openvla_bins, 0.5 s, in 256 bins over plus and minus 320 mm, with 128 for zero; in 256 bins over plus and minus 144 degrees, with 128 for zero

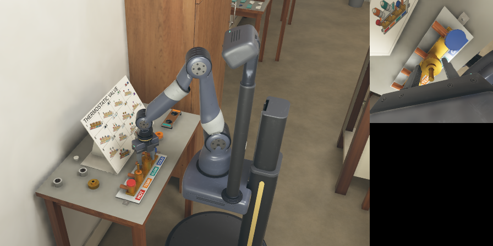R -174 164 1717, -3 81 59, 82 -33 48, 54. Base. Camera 1218, 3 -81 -59

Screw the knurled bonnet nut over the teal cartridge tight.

128 128 128 130 82 94 125 128 128 128
